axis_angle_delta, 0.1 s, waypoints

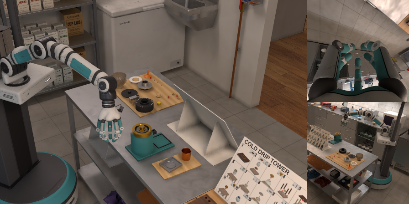R 799 -223 1011, 19 -32 -93, 47 -80 37, 34, tips 0 -25 146, 24 -8 147, 15 20 147, -15 21 146, -24 -8 146. Base. Camera 1575 -1464 2146, -35 77 -54, 91 42 1

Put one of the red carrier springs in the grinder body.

position: 0.0 0.0 0.0; rotation: -0.50 -0.87 -0.01 0.2; gripper: 3.4; thumb: 0.0 0.1 -0.1; index: 0.0 0.0 -0.1; middle: 0.0 0.0 0.0; ring: 0.0 0.0 0.0; little: 0.1 0.1 -0.1
base: -9.2 5.9 -0.2
